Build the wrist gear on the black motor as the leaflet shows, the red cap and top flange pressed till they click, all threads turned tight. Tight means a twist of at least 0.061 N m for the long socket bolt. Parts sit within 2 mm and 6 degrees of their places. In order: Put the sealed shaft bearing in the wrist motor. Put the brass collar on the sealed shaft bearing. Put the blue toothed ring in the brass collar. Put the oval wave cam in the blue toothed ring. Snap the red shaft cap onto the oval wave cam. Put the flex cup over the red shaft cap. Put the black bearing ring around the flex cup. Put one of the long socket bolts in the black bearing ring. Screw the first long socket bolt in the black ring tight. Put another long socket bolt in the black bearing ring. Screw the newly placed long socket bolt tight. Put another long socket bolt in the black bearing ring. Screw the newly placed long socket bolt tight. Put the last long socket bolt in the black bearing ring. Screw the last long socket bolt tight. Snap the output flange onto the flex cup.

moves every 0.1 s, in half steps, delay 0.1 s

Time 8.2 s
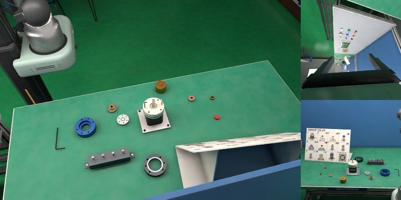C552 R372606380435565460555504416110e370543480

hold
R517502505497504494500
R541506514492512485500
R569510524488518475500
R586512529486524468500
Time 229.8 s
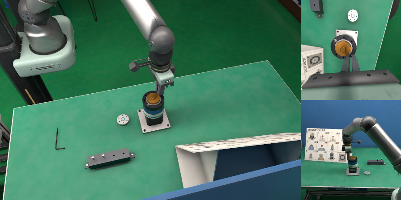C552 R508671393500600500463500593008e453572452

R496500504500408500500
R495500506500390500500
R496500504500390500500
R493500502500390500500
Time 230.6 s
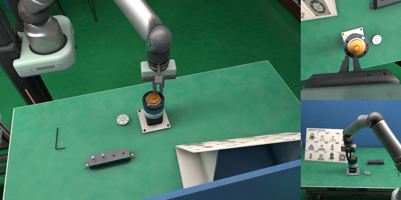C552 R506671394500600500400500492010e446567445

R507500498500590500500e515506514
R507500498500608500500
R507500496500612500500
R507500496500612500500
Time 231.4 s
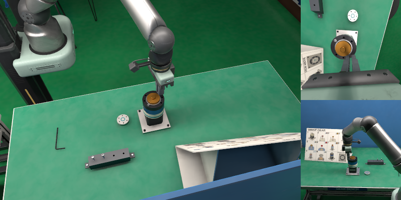C552 R508671393500600500463500593008e453571452

R496500504500408500500
R495500506500390500500
R496500504500390500500
R493500504500390500500
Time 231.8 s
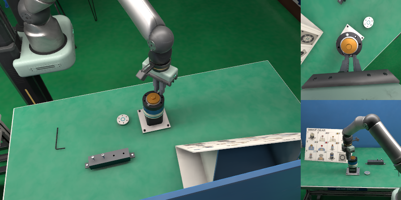C552 R507671394500600500413500549012e450569449

R493500502500396500500
R496500499500436500500
R499500499500486500488
R503500500500544500500
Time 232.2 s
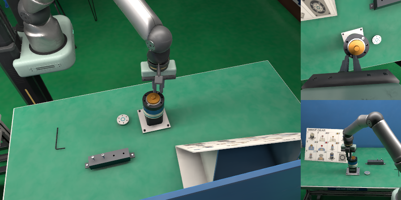C552 R506671394500600500400500492012e446567444

R506500500500592500500
R507500498500610500500
R508500497500610500500
R507500496500612500500
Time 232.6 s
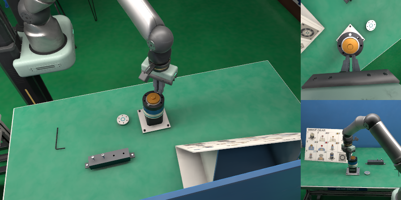C552 R507671394500600500417500556007e449569448

R505500494499604499500
R503500497499562499500
R501500499500512500510
R500500503500456500505
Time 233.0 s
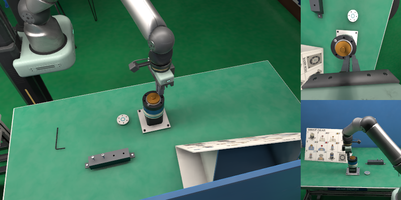C552 R508671393500600500463500593010e453571453

R496500504500410500500
R493500504500390500500
R494500503500388500500
R494500503500390500500
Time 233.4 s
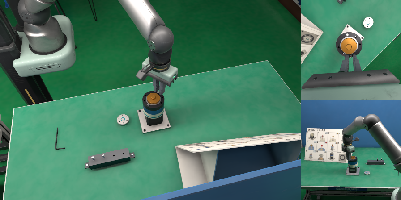C552 R507671394500600500413500549012e450569449

R493500502500398500500
R494500500500436500500
hold
R501500501500498500500
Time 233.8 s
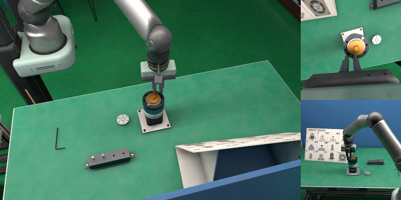C552 R506671394500600500400500491012e446567445

hold
R500500500500508500488
R503500500500548500500e504504504
R507500498500590500500
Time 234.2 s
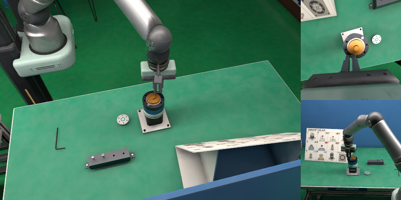C552 R506671394500600500400500499007e446567445

R508500497500608500500
R507500496500612500500
R505500494499612499500
R505500494499602499500
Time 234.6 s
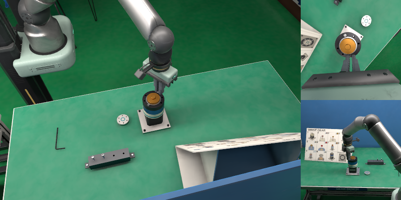C552 R508671394500600500431500573007e450570449

R503500497500562500500
R501500499500514500510
R499500501500456500505
R497500506500410500500
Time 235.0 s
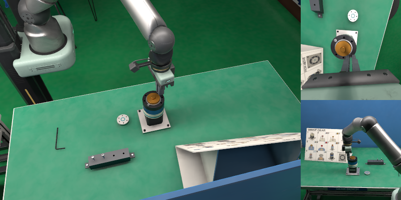C552 R508671393500600500457500590017e453571452

R495500506500390500500
R494500503500388500500
R493500502500390500500
R493500502500396500500
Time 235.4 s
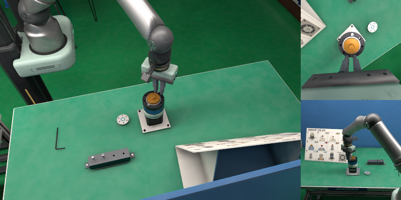C552 R507671394500600500405500530012e449569447

R496500502500436500500
R500500500500488500488
R503500500500546500500
R506500500500590500500
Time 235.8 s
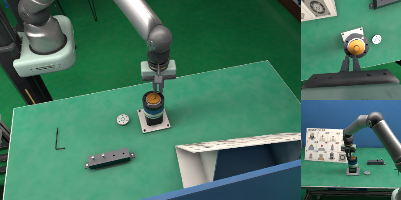C552 R506671394500600500400500498007e446567444

R507500498500608500500
R508500497500612500500
R507500496500612500500
R505500494499604499500
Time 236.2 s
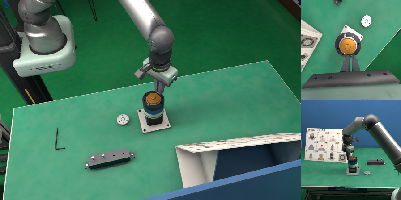C552 R508671394500600500431500572007e451570450

R503500497499564499500
R501500499500512500510
R500500503500454500505
R496500504500410500500
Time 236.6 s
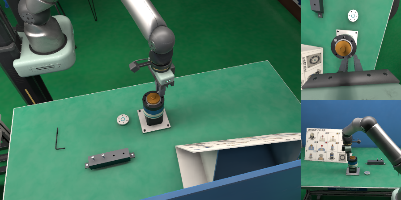C552 R508671393500600500457500590015e454572452

R493500504500392500500
R494500503500388500500
R494500503500388500500
R493500502501398499500e474488470
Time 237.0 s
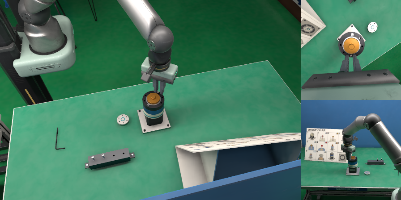C552 R507671394500600500404500529012e449569448

R494500500500436500500
R499500499500486500488
R504500501500546500500
R507500498500592500500
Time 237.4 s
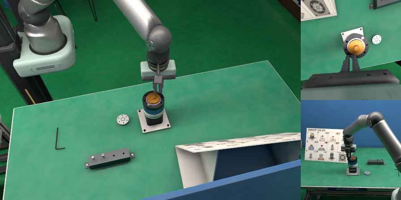C552 R506671394501600500400501498007e446567444

R507500498500608500500
R507500496500612500500
R507500496500612500500
R505500494500602500500
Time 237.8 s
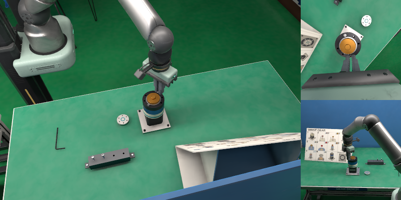C552 R508671394500600500431500573007e450570449

R503500497500562500500
R501500499499514501510
R500500503500456500505
R497500506500410500500
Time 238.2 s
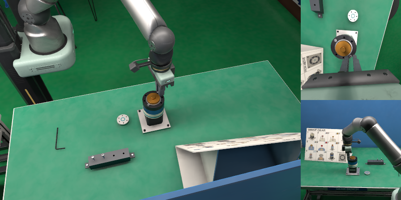C552 R508671393500600500450500587012e453571451

R493500504500390500500
R493500504500388500500
R493500502500390500500
R493500502501398499500
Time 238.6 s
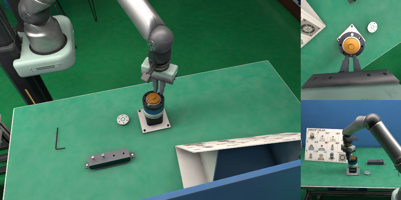C552 R507671394500600500404500530012e449569448

R497500500501436499500
R500500500500486500488
R504500501500544500500
R506500500500590500500
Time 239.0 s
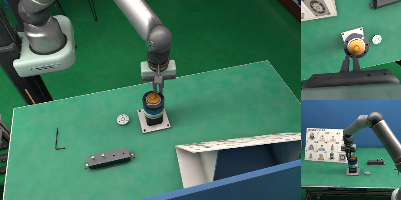C552 R506671394500600500400500498008e446567444

R507500498500610500500e520510519
R508500497500612500500
R507500496500610500500
R505500494500604500500
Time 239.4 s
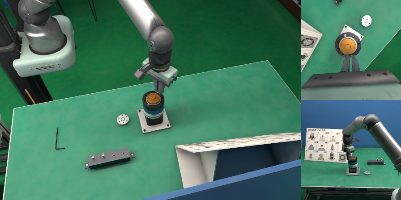C552 R508671394500600500431500572007e450569449

R503500497500564500500
R501500499500512500510
R500500503500456500505
R496500504499410499500
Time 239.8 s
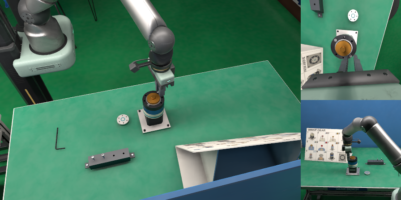C552 R508671393500600501457500590017e453571452

R495500506500390500500
R493500504500388500500
R493500502500390500500
R493500502500398500500
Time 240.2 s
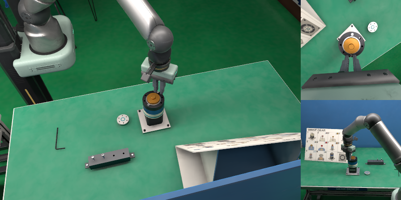C552 R507671394500600500404500529012e449568447

R497500500500436500500
R500500500500486500488
R503500500500546500500
R507500498500592500500
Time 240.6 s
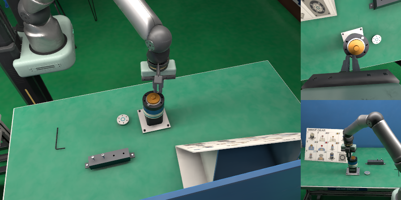C552 R506671394500600500400500498007e446567444

R507500498500608500500
R507500496500610500500
R507500496500612500500
R505500494500604500500
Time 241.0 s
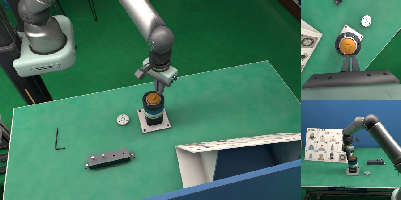C552 R508671394500600500431500572007e451570450

R503500497499562499500
R501500499499520499500
hold
hold
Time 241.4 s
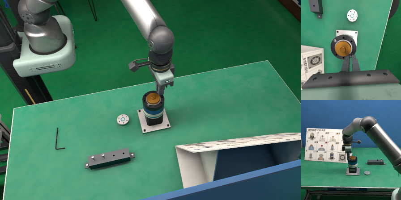C552 R508671393501600500464500593007e454572453

R500500503500452500510
R497500506500404500505
R493500504500388500500e474484470
R493500504500388500500e472484468
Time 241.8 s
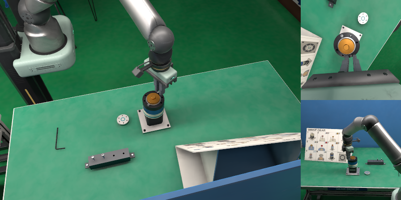C552 R508671394501600500426500567012e452570451

R493500502500390500500
R494500500500398500500
R496500502500436500500
R499500501500486500488
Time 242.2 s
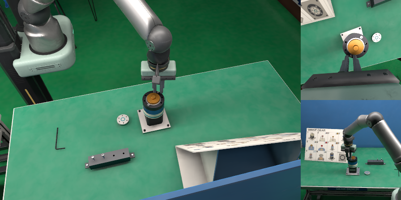C552 R506671394500600500400500495012e446567444

R503500500500546500500
R506500497501592501500
R508500497500608500500
R507500496499610499500
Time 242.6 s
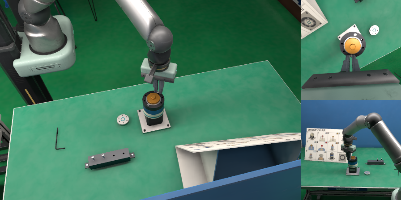C552 R507671394500600501407500537007e448568446

R505500494500612500500
R504500493500604500500
R501500496499564501500
R501500499499512501510
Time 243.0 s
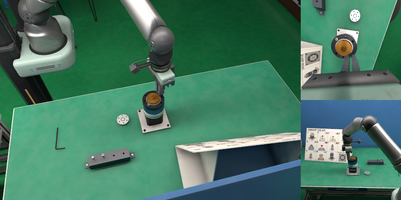C552 R508671393500600501461500592007e453571452

R499500501499454499505
R496500504499410499500
R495500506500392500500
R495500506501388501500
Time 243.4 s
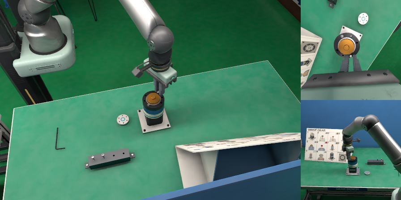C552 R508671394501600500426501567012e451570450

R492500503501388501500
R493500502500398500500
R497500500500438500500
R500500500500486500488
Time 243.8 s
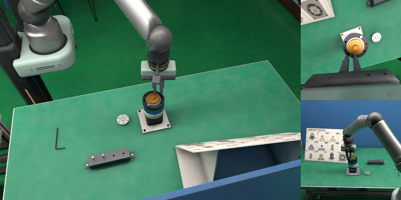C552 R506671394500600500400500495012e447567445

R503500500500544500500
R507500498500592500500
R508500497500608500500
R507500496499610499500
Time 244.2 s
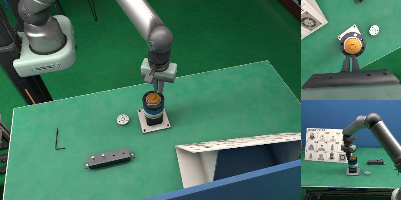C552 R507671394500600500407500537007e448568447

R505500494499612499500
R505500494500604500500e517512516
R503500497500564500500
R501500499500514500510
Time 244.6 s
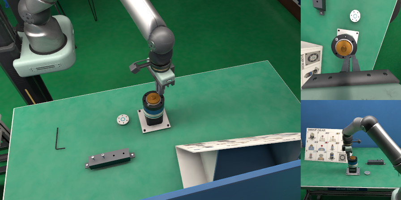C552 R508671393500600501460500592007e453571452

R500500503500454500505
R496500504499408499500
R495500506500392500500
R493500504500390500500
